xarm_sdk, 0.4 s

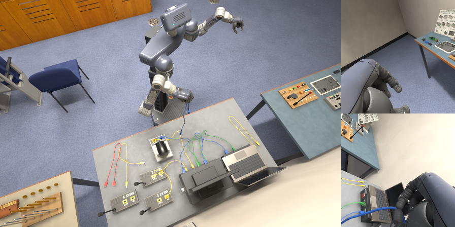R 336 -362 522, 43 -6 -90, 84 39 37, 0, tips 17 39 107, 19 53 107, 6 45 63, -10 43 56, -22 42 51. L 411 470 476, 47 3 -88, -61 -72 -34, 14, tips 15 -27 124, 15 -67 126, 7 -43 74, -10 -40 66, -21 -39 60. Base. Camera 488 -884 1477, -20 38 -90, 88 47 0
right.set_servo_cartesian([335.9, -361.9, 522.0, 157.7, 12.5, 110.1])
right.set_gripper_position(0)
right.move_thumb(17.5, 39.0, 106.6)
right.move_index(19.1, 52.6, 107.5)
right.move_middle(6.3, 45.3, 62.6)
right.move_ring(-10.1, 43.2, 55.9)
right.move_little(-22.0, 41.7, 51.0)
left.set_servo_cartesian([410.7, 469.6, 475.6, -158.8, -18.6, -47.3])
left.set_gripper_position(120)
left.move_thumb(14.8, -26.8, 124.3)
left.move_index(15.4, -67.2, 125.7)
left.move_middle(6.7, -43.5, 73.7)
left.move_ring(-9.8, -40.5, 66.1)
left.move_little(-21.2, -38.7, 59.8)
base.move(0.0, 0.0, 0.0)

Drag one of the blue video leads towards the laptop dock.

right.set_servo_cartesian([345.2, -339.4, 439.1, 165.5, 13.8, 117.8])
right.move_thumb(18.6, 47.7, 101.3)
right.move_index(21.0, 45.4, 103.3)
right.move_middle(6.3, 44.6, 63.3)
right.move_ring(-10.4, 42.6, 56.0)
right.move_little(-21.5, 41.3, 51.1)
left.set_servo_cartesian([411.1, 469.7, 475.5, -158.9, -18.7, -47.2])
left.move_thumb(14.5, -27.2, 124.6)
left.move_index(15.4, -67.6, 125.9)
left.move_middle(6.6, -43.4, 73.3)
left.move_ring(-9.9, -40.6, 66.2)
left.move_little(-20.9, -38.6, 59.8)
base.move(0.1, -0.1, 0.0)
